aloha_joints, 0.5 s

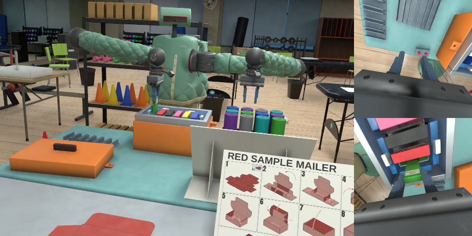R joints 104 16 -98 106 102 -82 -9, 647 139 245, 0 0 -100, 99 12 0, 40. L joints 86 91 -75 118 95 -99 34, 561 601 272, 0 0 -100, 13 -99 0, 40. Torso joints 578. Camera 2078 763 586, -91 -32 -27, -34 94 5
[1.505, 1.591, -1.315, 2.053, 1.650, -1.732, 0.598, 0.37, 1.819, 0.286, -1.715, 1.853, 1.773, -1.434, -0.149, 0.36, 0.578]

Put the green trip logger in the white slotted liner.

[1.505, 1.590, -1.315, 2.052, 1.650, -1.732, 0.599, 0.37, 1.805, 0.285, -1.722, 1.851, 1.759, -1.429, -0.159, 0.27, 0.578]
